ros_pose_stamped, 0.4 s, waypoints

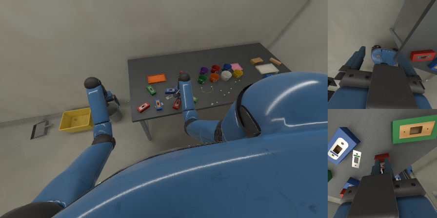R 513 -352 46, 0 0 -100, -77 -64 0, 14. L 604 160 125, 0 0 -100, 0 -100 0, 94. Camera 90 -26 788, 45 -19 -87, -40 -92 0
right_pose: {position: {x: 0.5128, y: -0.3521, z: 0.0458}, orientation: {x: 0.905, y: -0.425, z: 0.001, w: 0.000}}
right_gripper: {position: 0.0142}
left_pose: {position: {x: 0.6042, y: 0.1598, z: 0.1248}, orientation: {x: 1.000, y: 0.000, z: 0.000, w: 0.000}}
left_gripper: {position: 0.0940}

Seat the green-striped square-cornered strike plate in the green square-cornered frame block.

right_pose: {position: {x: 0.5218, y: -0.3626, z: 0.0417}, orientation: {x: 0.906, y: -0.424, z: -0.001, w: -0.002}}
right_gripper: {position: 0.0087}
left_pose: {position: {x: 0.6045, y: 0.1596, z: 0.1242}, orientation: {x: 1.000, y: 0.000, z: 0.000, w: 0.000}}
